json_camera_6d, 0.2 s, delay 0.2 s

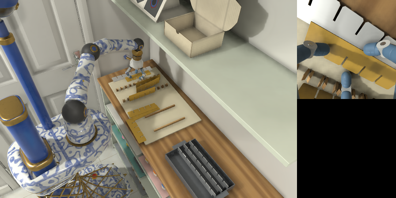R -87 -155 1695, -9 70 71, 89 -27 37, 57, tips 0 -37 138, 32 19 138, -31 18 138. Base. Camera 1126, -1 -70 -72
{"arm": {"position": [-0.087, -0.155, 1.695], "rotation": [-0.449, -0.667, 0.595, 0.889, -0.266, 0.373], "gripper": 0.057, "thumb": [0.000, -0.037, 0.138], "index": [0.032, 0.019, 0.138], "middle": [-0.031, 0.018, 0.138]}, "base": [0.000, 0.000, 0.000]}

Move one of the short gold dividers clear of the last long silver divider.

{"arm": {"position": [-0.087, -0.154, 1.697], "rotation": [-0.449, -0.667, 0.594, 0.889, -0.266, 0.374], "gripper": 0.051, "thumb": [0.000, -0.033, 0.136], "index": [0.028, 0.016, 0.137], "middle": [-0.028, 0.016, 0.137]}, "base": [0.000, 0.000, 0.000]}
